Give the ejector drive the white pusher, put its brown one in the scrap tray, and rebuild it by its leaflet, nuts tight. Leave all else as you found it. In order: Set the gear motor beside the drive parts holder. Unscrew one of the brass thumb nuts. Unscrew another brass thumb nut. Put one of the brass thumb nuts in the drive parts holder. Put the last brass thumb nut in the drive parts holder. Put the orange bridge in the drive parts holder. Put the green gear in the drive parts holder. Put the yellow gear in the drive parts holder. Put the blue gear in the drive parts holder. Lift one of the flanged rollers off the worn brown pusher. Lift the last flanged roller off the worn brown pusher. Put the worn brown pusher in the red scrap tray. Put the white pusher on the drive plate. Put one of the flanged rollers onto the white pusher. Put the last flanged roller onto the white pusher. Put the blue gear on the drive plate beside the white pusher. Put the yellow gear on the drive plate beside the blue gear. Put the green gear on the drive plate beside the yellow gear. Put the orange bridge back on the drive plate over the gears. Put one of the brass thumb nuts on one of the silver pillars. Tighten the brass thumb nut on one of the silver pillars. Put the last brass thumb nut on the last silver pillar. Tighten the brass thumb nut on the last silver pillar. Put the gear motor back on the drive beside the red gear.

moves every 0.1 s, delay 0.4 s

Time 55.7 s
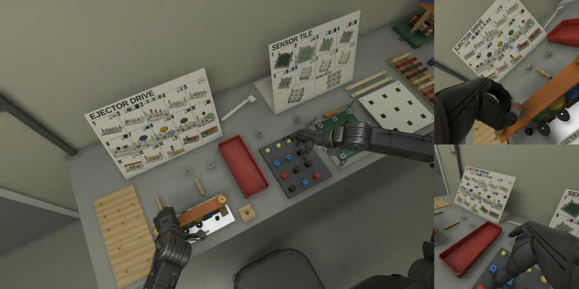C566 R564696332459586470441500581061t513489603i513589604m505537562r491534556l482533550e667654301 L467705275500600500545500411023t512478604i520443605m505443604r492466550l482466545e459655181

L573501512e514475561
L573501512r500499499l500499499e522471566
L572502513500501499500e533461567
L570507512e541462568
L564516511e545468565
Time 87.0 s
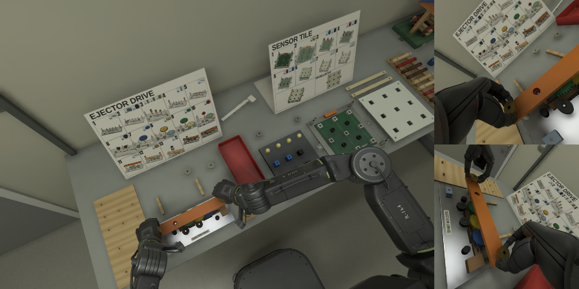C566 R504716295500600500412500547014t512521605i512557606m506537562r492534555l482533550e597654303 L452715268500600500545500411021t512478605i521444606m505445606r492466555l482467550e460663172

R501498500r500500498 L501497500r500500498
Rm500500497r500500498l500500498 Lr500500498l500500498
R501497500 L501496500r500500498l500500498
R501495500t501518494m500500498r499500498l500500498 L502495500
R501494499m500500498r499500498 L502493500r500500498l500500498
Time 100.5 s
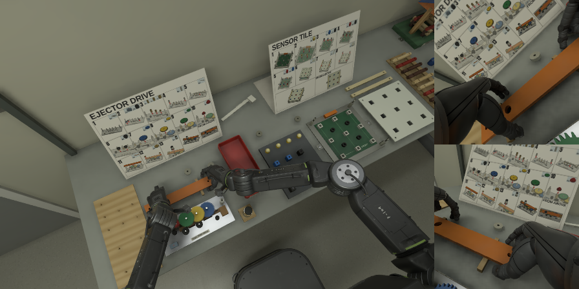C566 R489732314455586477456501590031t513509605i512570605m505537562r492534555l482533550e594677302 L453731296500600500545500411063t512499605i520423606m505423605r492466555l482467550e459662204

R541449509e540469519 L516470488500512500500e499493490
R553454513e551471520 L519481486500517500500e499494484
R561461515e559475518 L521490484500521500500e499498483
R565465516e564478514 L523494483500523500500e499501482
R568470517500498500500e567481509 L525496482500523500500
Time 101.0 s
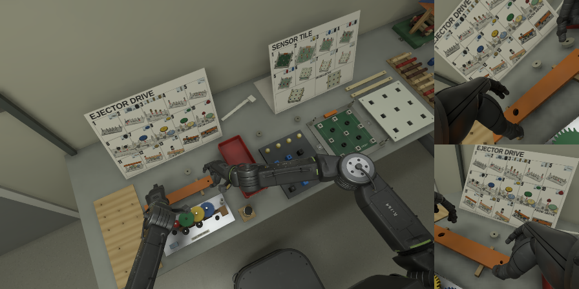C566 R493718315455587478456500590031t513509605i512570605m505537562r492534555l482533550e598671305 L454721295500600500541500409063t512499605i520423605m505423605r492466555l482467550e459659201

R570474517500496500500 L525496481500523499500
R571480518500494499500 L525497481500523499500
R572485518499493499500 L523497483500523499500
R573488519499492499500e570497490 L519498486500523500500e500500491
R573491518499491500500e569499485 L516499488500521500500
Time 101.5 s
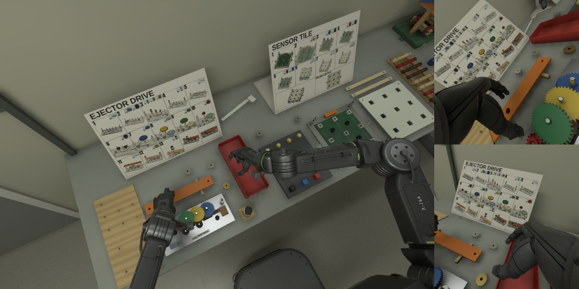C566 R521703322455586478455499589031t513510605i512570605m505537562r492534555l482533550e627660311 L464717287499600500510500401063t512499605i520423605m505423605r492466555l482467550e458659191

R570491517500491500500e562499482 L515502489500515500500
R565493516500492500500 L514505489
R553494513500494500500 L511504492
R539496509 L507503495499501499500
R523497505500497500500
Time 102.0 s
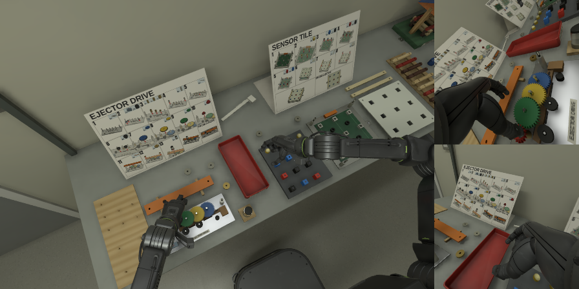C566 R546698328457586473447500585031t513510605i512570605m505537562r492534555l482533550e650658309 L470717282499600500482500402063t512499605i520423605m505423605r492466555l482467550e458660186

L501500499
L500499499500500500500
L500499499
hold
hold
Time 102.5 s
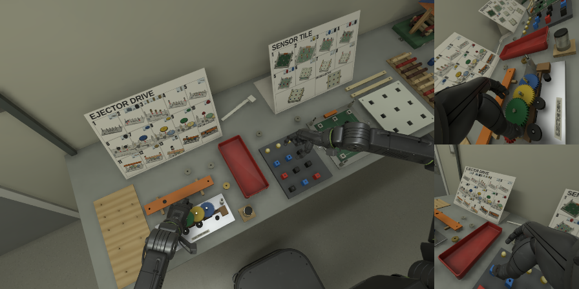C566 R564696333459586471441500581031t513510605i512570605m505537562r492534555l482533550e667660302 L474718280500600500477500403063t512499605i520423605m505423605r492466555l482467550e458661185

hold
hold
R500500499 L500500499
hold
R500500499
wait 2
L501506499
L501511499
L501514499
L500512499501501500500
L500508499
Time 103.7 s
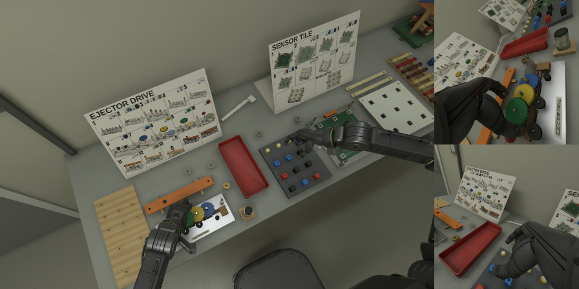C566 R564696333459586470441500580031t513510605i512570605m505537562r492534555l482533550e668660301 L473718280500600500478500403063t512499605i520423605m505423605r492466555l482467550e458661185

hold
L501501499500500500500
hold
L501499499
hold
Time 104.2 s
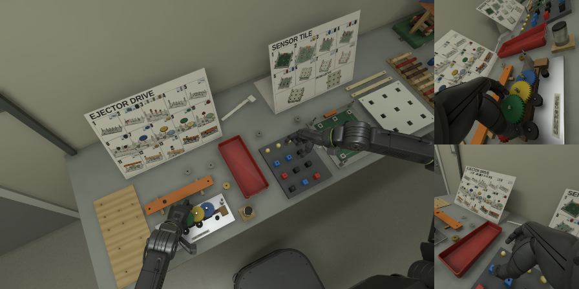C566 R564696333459586470441500580031t513510605i512570605m505537562r492534555l482533550e668660301 L473723280500600500477500403063t512499605i520423605m505423605r492466555l482467550e458662185

Lt500497500i500503500m500504501
Lt500492500i500509500m500510501
Lt500489500i500511500m500512500
Lt500490500i500511500m500507500
Lt500500499i499500500m500501500
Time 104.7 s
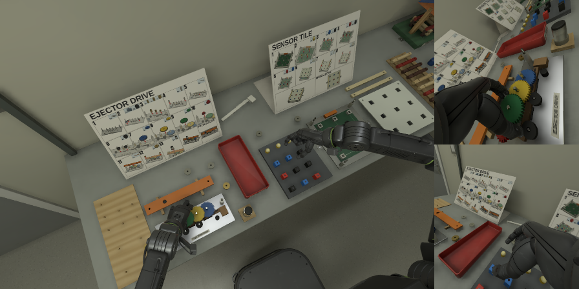C566 R564696333459586470441500580031t513510605i512570605m505537562r492534555l482533550e668660301 L473723279500600500477500403063t512499605i520423605m505423605r492466555l482467550e458662185

Lt501496500i499502500m500503499r500500499
Lt501490499i499504499m500506498r500500498l500500498
Lt501486499i500507499m500508498r500500497l501500498
L501498499
L501494499t501485498i500509499m500510498r500500498l501499498
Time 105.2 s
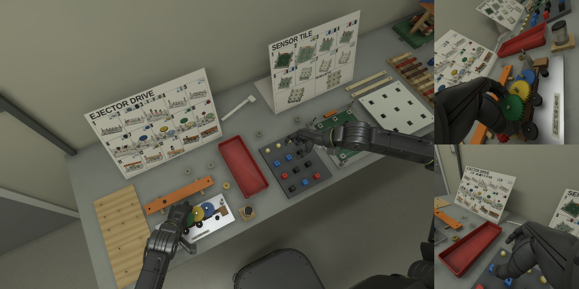C566 R564696333459586470441500580031t513510605i512570605m505537562r492534555l482533550e668660301 L473723280500600500477500403048t512492605i520431606m505431606r492466555l482467550e458662185

L501489499i499509499r500500498
L501481499r500500498l500500498
L499476502r500500498l500500498
L494476511
L486482523r499500498l500500498
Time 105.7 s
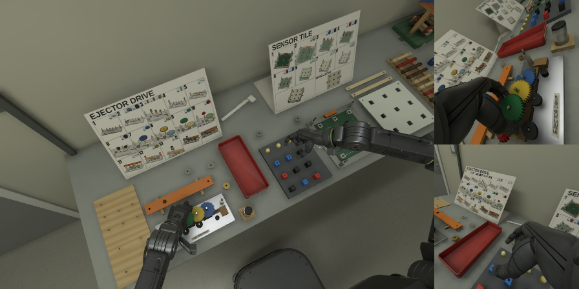C566 R564696333459586470441500580031t513510605i512570605m505537562r492534555l482533550e668660301 L473723280500600500477500403046t513490604i520432605m505432605r492466552l483467547e458662185

L478491539e500492540
L472500549e502494552
L468504556t500484498r500499499l500499499e505498560
L467507557e509504562
L467510557e513512565
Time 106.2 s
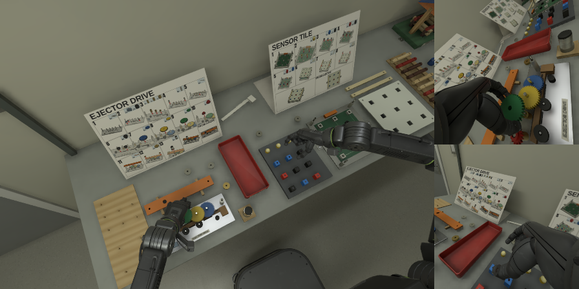C566 R564696332459586470441500580031t513510605i512570605m505537562r492534555l482533550e668660301 L472715282500600500477500403046t513491604i520432605m505433605r492467550l482467545e458660187

L470516552e517516560
L479529538r500499499l500499499
L488538522
L495538509
L498529502
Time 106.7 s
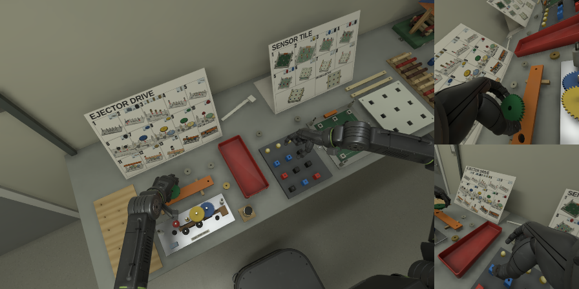C566 R564696333460587470441500580031t513510605i512570605m505537562r492534555l482533550e668660301 L458717306501600499476499403046t512491604i520432605m505433605r492466548l482466543e462661215

L499517499
Lr500499499
hold
hold
hold
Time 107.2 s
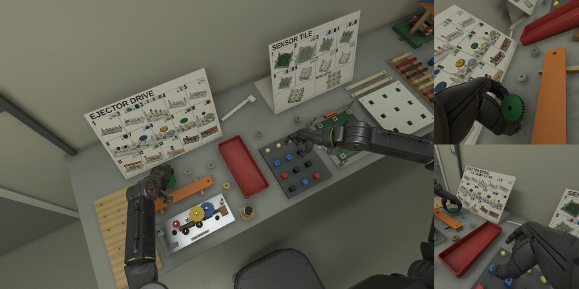C566 R564696333459586470441500580031t513510605i512570605m505537562r492534555l482533550e668660301 L454729314501600499477500403046t512491604i520432605m505433605r492465547l482465543e465668222

Lt501490499i500505500m500506499
Lt500498500i500501500m500501500
Lt500501500i500499500m500499500
Lt500501500i500498500m500498500
Lt500501500i500498500m500498500
Lt500502500i500497500m500498500
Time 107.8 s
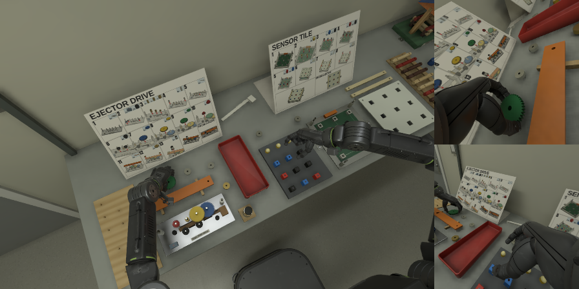C566 R564696333459586470441500580031t513510605i512570605m505537562r492534555l482533550e668660301 L454731314500600500477500403046t512491604i520432605m505433605r492464546l482465542e465669223

Lt500506500i500493500m500493500r500501501l500500501
Lm500492500r500501503l500502504
Lt500504500m500494500r500502506l500501503
Ll501502505
L501496499
L501486499r500500502l501501503
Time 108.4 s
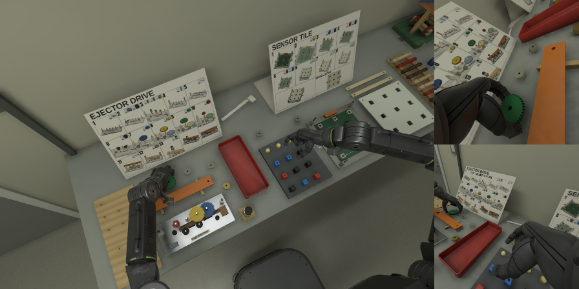C566 R564696333459586470441500580031t513510605i512570605m505537562r492534555l482533550e668660301 L454731314500600500477500403060t512498604i520425605m505425605r492465548l482465544e465669223

L504474496r500500502
L512466487t501499500l500500501
L523466476r500500502l500500501e489475471
L534475464e488474460
L542484456
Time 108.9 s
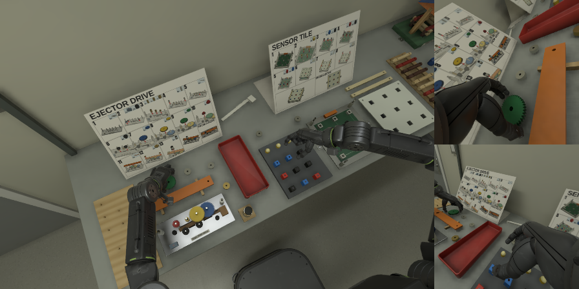C566 R564696333459586470441500580031t513510605i512570605m505537562r492534555l482533550e668660301 L454729314500600500477500403064t512499604i520424605m505423605r492466553l482467549e465669222

L546491452
L547493451
L545495453
L541497457
L533502466
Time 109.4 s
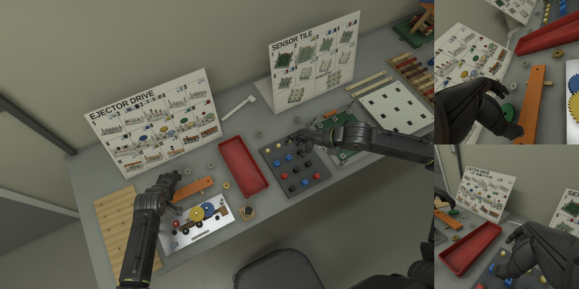C566 R564696333459586470441500580031t513510605i512570605m505537562r492534555l482533550e668660301 L464719303499600501477500403063t513498604i520423605m505423605r492466555l482467550e460659210

L524504476
L514505486
hold
L503501497
hold
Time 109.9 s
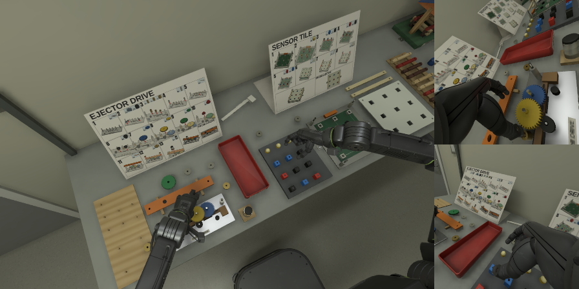C566 R564696333459586470440500580031t513510605i512570605m505537562r492534555l482533550e668660301 L480718286499600501477501403063t513498604i520423605m505423605r492466555l482467550e458658193

hold
L501508499
L501517499e500501507
L501520500
L501518500
hold
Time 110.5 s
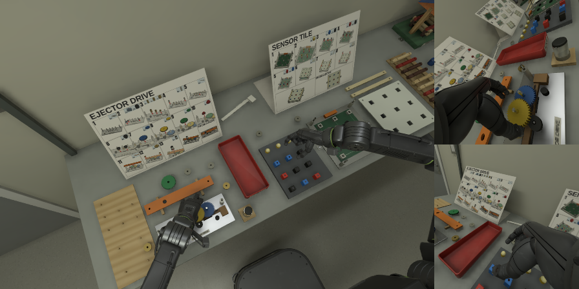C566 R564696333459586470441500580031t513510605i512570605m505537562r492534555l482533550e668660301 L482719284500600500477500403063t513498604i520423605m505423605r492466555l482467550e458659191

hold
L500501499
hold
hold
hold
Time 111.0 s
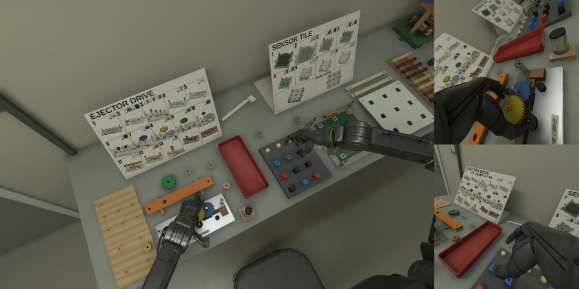C566 R564696333459586470441500580031t513510605i512570605m505537562r492534555l482533550e668660301 L482725284500600500477500403063t513498604i520423605m505423605r492466555l482467550e458659193

Lt500493500i500506500m500505500
Lt500488500i500512500m500511500
Lt500487500i500512500m500512500
Lt500497500i499501500m500501500
Lt500492500i499502500m500500499r500500499l500500499
Lt501486499i499505500m500503499r500500497l500500498
L501496499t501485498i499507499m500506498l501500498
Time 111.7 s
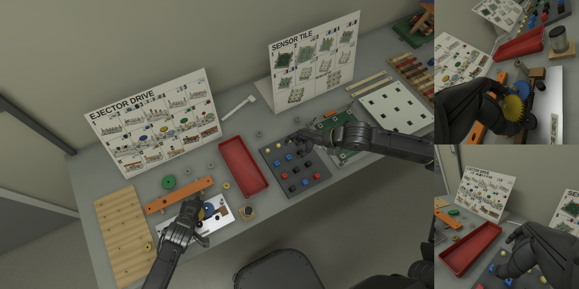C566 R564696333459586470441500580031t513510605i512570605m505537562r492534555l482533550e668660301 L482726284500600500477500403048t513491604i521431605m505431606r492466555l482467550e458660193

L501491499t501484498i499509499m500508499l501500498
L501482499i499510499r500500498l501500498
L501472499r500500498
L496469503r500500498l500500498
L486472509
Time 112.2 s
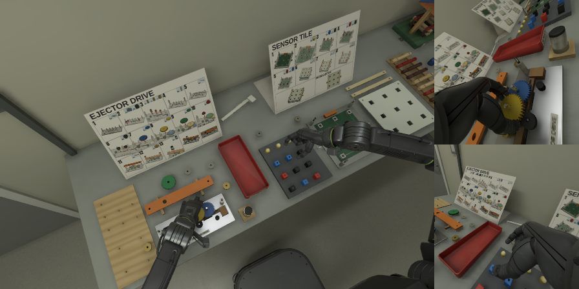C566 R564696333459586470441500580031t513510605i512570605m505537562r492534555l482533550e668660301 L482725284500600500477500403047t513489605i520430605m505431605r492466553l483467548e458660193

L472482516r500500498l500500498
L458492524
L449500530
L444503533i499509499m500506499r499499498l500499499e503502535
L442505534
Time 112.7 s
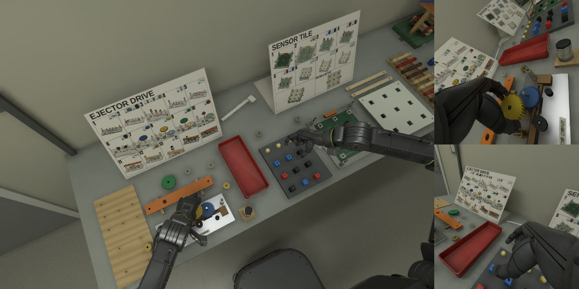C566 R564696333459586470441500580031t513510605i512570605m505537562r492534555l482533550e668660301 L479715286500600500477500403046t513490605i520431605m505431605r492467550l483467545e458657192

L442505534
L442507533501499501500
L443510533
L452520527
L468533518
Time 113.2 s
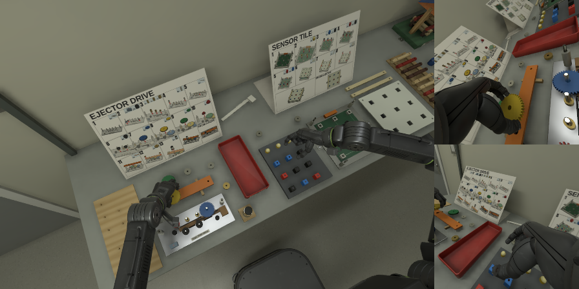C566 R564696333460587470441500580031t513510605i512570605m505537562r492534555l482533550e668660301 L459716298501600499476499403046t513490605i520431605m505431605r491466548l482466544e459658202

L484539509
L494536503
L498525500
L500514499
hold
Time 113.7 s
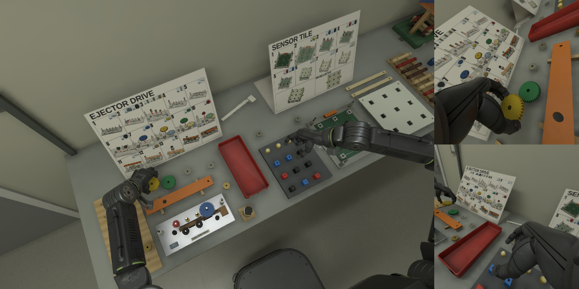C566 R564696333459586470441500580031t513510605i512570605m505537562r492534555l482533550e668660301 L440725310501600500477500403046t513490605i520431605m505431605r491466548l482466544e465668223

L501501499
hold
hold
Lt501492500i500504500m500503500r500499500
Lt500501500i500501500m500501500r500500499
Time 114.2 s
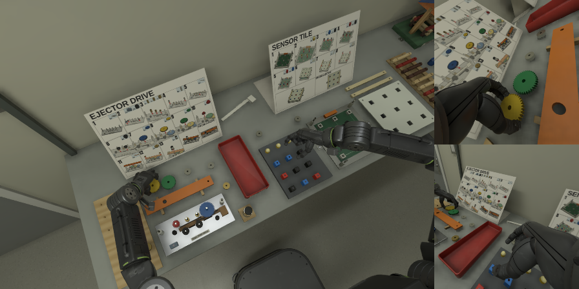C566 R564696333459586470441500580031t513510605i512570605m505537562r492534555l482533550e668660301 L439731311500600500477500403046t513490605i520431605m505431605r491466548l482466544e466672225

Li500499500m500499500r500501500
Lt500501500i500498500m500498500r500501500
Lt500501500i500497500m500497500
Lt500502500i500497500m500497500
Lt500507500i500494500m500494500r500500502l500500502
Lt500506500r500499504l500501503
Lr500500504
L501499499l500501504
L501493499r500500502
L501482499r500500502l500499502e499490501
L503467498l501500501e496480497
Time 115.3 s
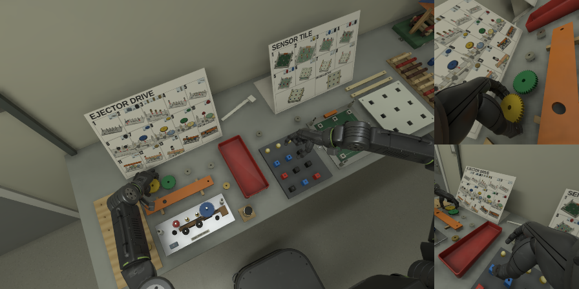C566 R564696333459586470441500580031t513510605i512570605m505537562r492534555l482533550e668660301 L439732310500600500477500403060t512497605i520424605m505424606r492466550l482467545e466672225

L507454496r500500502l501500501
L518453491
L535465485l500500501
L550480478r500500501
L559490475
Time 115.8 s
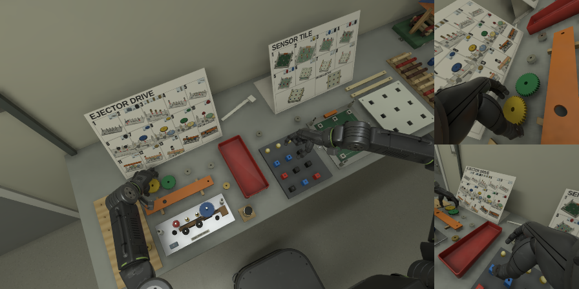C566 R564696333459586470441500580031t513510605i512570605m505537562r492534555l482533550e668660301 L439727311500600500477500403063t512499605i520423605m505423605r492466554l482467549e465670224

L563495473e492485465
L564497473e495486470
L565498473e497487475
L564498473e499488481
L563500474e499493484
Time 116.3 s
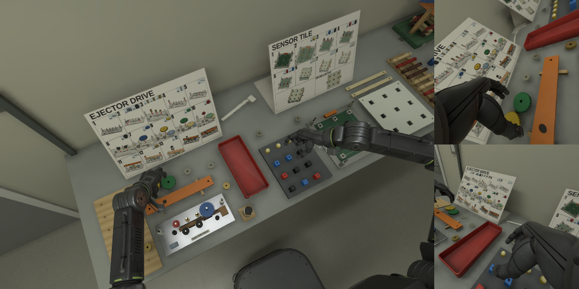C566 R564696333459586470440500580031t513510605i512570605m505537562r492534555l482533550e668660301 L452714305499600500478500403063t512499605i520423605m505423605r492466555l482467550e461659211

L560503475e500494491
L550509479
L535515485
L520517491
L510512495
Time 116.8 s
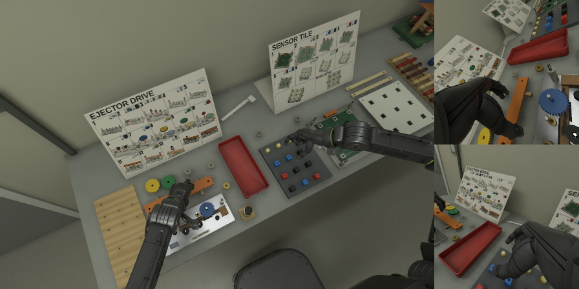C566 R564696333459586470440500580031t513510605i512570605m505537562r492534555l482533550e668660301 L477714294499600501478500403063t512499605i520423605m505423605r492466555l482467550e459654200

hold
hold
hold
hold
L500512500
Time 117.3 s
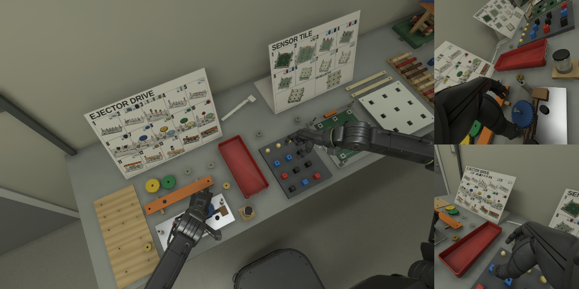C566 R564696333459586470441500580031t513510605i512570605m505537562r492534555l482533550e668660301 L491719288500600500478500403063t512499605i520423605m505423605r492466555l482467550e459654199

L500523500
L500528500
L500524500
L500515499
hold
L501502499
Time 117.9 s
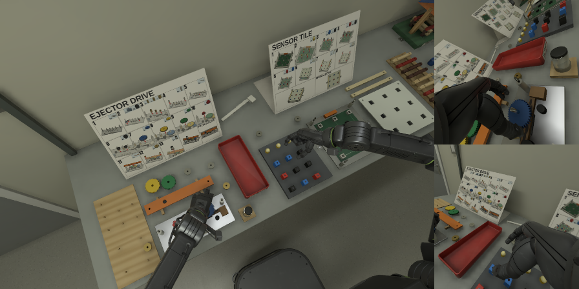C566 R564696333459586470441500580031t513510605i512570605m505537562r492534555l482533550e668660301 L491722288500600500477500403063t512499605i520423605m505423605r492466555l482467550e459656199

hold
hold
hold
Lt500496500i500506500m500505500
Lt500490500i500511500m500511500
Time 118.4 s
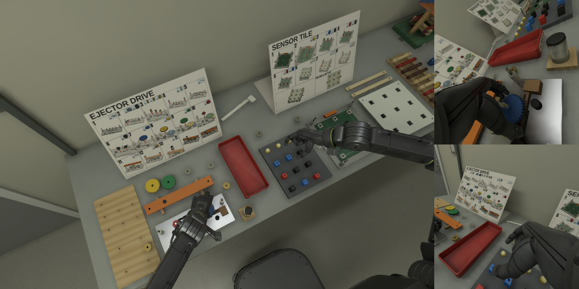C566 R564696333459586470441500580031t513510605i512570605m505537562r492534555l482533550e668660301 L491728288500600500477500403063t512499605i520423605m505423605r492466555l482467550e459658201

Lt500489500i500512500m500512500
Lt500490500i500505500m500505500
Lt500499500i499501500
Lt501493500i499503500m500503499r500500499l500500499
Lt501488499i499507499m500506498r500500497l501500498
Lt501485498i499508499m500507498
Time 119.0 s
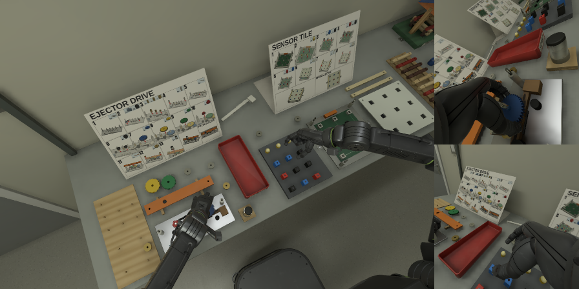C566 R564696333459586470441500580031t513510605i512570605m505537562r492534555l482533550e668660301 L491728289500600500477500403048t512492605i521432605m505432606r492466555l482467550e459658201

L500495499t501484498i499509499m500508498l501500498
L500489499r500500498l501500498
L500477499r500500498
L501465499r500500498l500500498e501486494
L497459498e501485491
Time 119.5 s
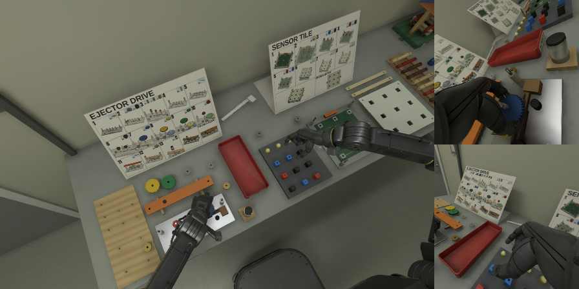C566 R564696333459586470441500580031t513510605i512570605m505537562r492534555l482533550e668660301 L491728289500600500477500403047t513491605i520432605m505433605r492466553l483467549e459658201

L490459496r500500498l500500498e501487488
L476469491e499496479
L459482485e498505472
L445493480t500485498r500499498l500499499e498511469
L437500477e499512470
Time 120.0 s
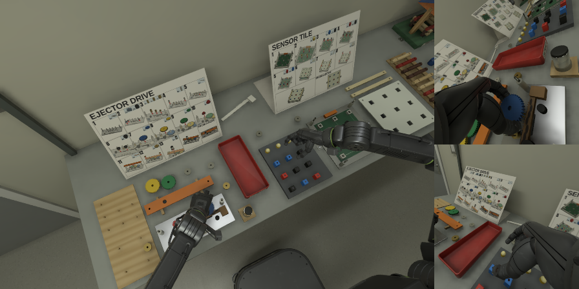C566 R564696333459586470441500580031t513510605i512570605m505537562r492534555l482533550e668660301 L491719289500600500477500403046t513491605i520432605m505433605r492466551l483467546e459655199

L434502476e500511474
L434502476
L434501476
L434501477r499499499l500499499
L434502476
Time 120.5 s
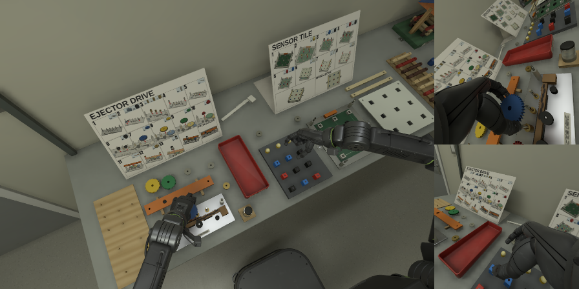C566 R564696333459586470441500580031t513510605i512570605m505537562r492534555l482533550e668660301 L475712283500600500477500403046t512491605i520433605m505433605r492466548l482467544e458656188

L434502477
L436505477
L440512478
L452524482e498506516
L470538489e498508517
